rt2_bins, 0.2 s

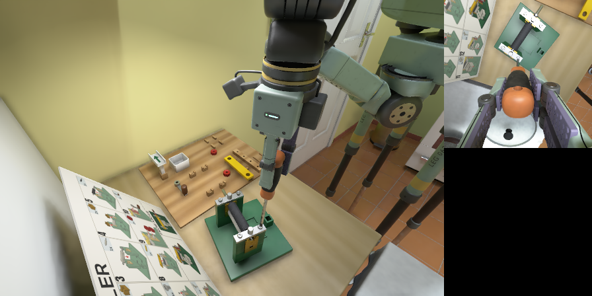R 747 201 289, 0 0 -100, -75 -66 0, 31. Base. Camera 895 415 532, -22 -75 -62, -96 29 -1

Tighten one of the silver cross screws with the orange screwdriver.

0 127 127 128 128 128 216 255 128 128 128
